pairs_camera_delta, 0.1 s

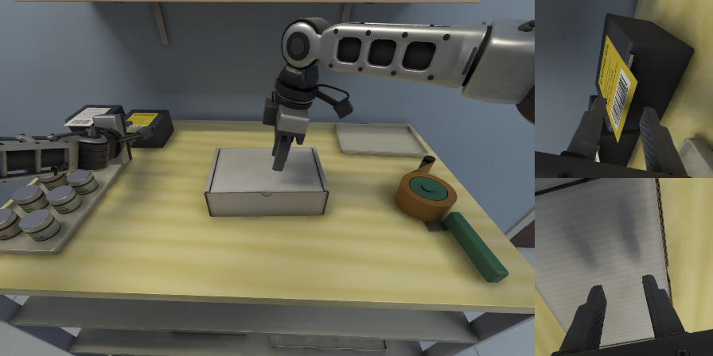R 22 -41 478, -18 73 66, 1 67 -74, 36. L -375 -125 641, -17 -36 92, -1 93 36, 34. Base. Head 0 41. Camera 409, 0 -75 -66

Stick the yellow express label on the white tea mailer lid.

R: position x=+20 y=-35 z=+9 rotation rx=-0.5 ry=-4.8 rz=+5.1 grip=-5 | L: position x=+1 y=-9 z=+6 | base forward=+0 left=+0 turn_left=+0.0
